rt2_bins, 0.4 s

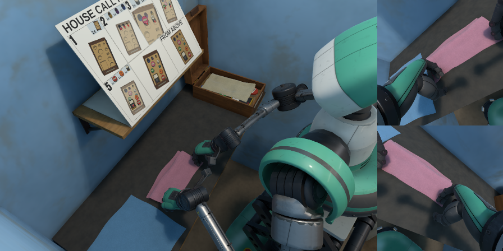R 389 145 18, -11 4 -99, 97 22 -10, 31, tips 15 24 124, 24 69 125, 7 70 125, -10 40 66, -22 39 59. L 340 337 18, -9 -7 -99, -97 -22 10, 31, tips 15 -24 124, 24 -69 125, 7 -70 125, -9 -40 66, -21 -39 59. Base. Camera 33 573 912, 47 -46 -76, -72 -69 -3

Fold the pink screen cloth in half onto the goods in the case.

0 118 126 128 128 128 128 176 128 128 128 128 128 128 127 128 128 128 128 128 128 128 128 118 126 127 128 128 128 176 128 128 128 128 128 128 127 129 128 128 128 128 128 128 128 128 128 128
